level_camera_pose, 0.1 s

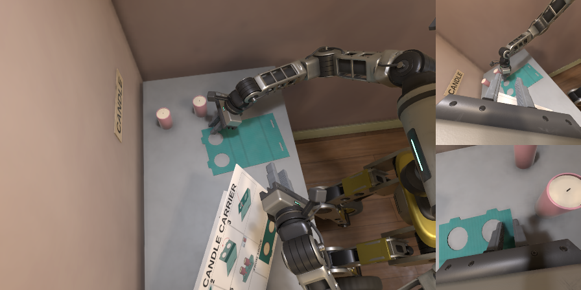R -63 978 584, -56 82 -13, -24 0 97, 20. L 103 709 300, -10 34 93, 72 67 -17, 30. Base. Camera 994, -4 88 47, 100 5 0
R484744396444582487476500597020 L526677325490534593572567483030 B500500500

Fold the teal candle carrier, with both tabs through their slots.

R485738396445582487478501598001 L526678325487532594562577482030
